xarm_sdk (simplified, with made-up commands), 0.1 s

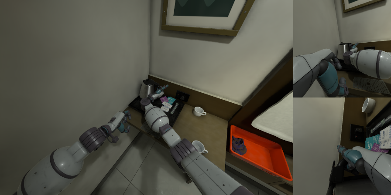R 969 -79 941, 95 3 33, 13 -94 -30, 0, tips 83 118 99, 31 46 75, 7 55 72. L 555 127 909, 33 -47 -82, -93 0 -37, 20, tips 24 -30 133, 25 -87 135, 9 -54 93. Base. Head 2 42. Camera 188 2 1471, 74 3 -67, 4 -100 0
right.set_servo_cartesian([969.1, -79.4, 941.2, -42.9, -63.6, -132.3])
right.set_gripper_position(0)
right.move_thumb(83.2, 117.8, 98.6)
right.move_index(31.3, 46.5, 75.3)
right.move_middle(6.9, 54.6, 71.6)
left.set_servo_cartesian([555.2, 126.6, 909.1, -155.9, -26.0, -100.8])
left.set_gripper_position(142)
left.move_thumb(24.2, -30.1, 133.0)
left.move_index(25.3, -86.5, 134.9)
left.move_middle(8.5, -54.3, 93.5)
base.move(0.0, 0.0, 0.0)
head.move(2.1, 42.0)

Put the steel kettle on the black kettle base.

right.set_servo_cartesian([967.7, -78.0, 934.1, -44.6, -62.6, -131.0])
right.move_thumb(82.9, 117.8, 98.8)
right.move_index(32.0, 48.9, 73.1)
right.move_middle(7.0, 56.9, 68.1)
left.set_servo_cartesian([555.4, 127.1, 909.2, -155.9, -26.0, -100.8])
left.set_gripper_position(140)
left.move_thumb(24.0, -30.1, 133.0)
left.move_index(25.3, -86.4, 134.7)
left.move_middle(8.6, -54.4, 93.5)
base.move(0.0, 0.1, 0.0)
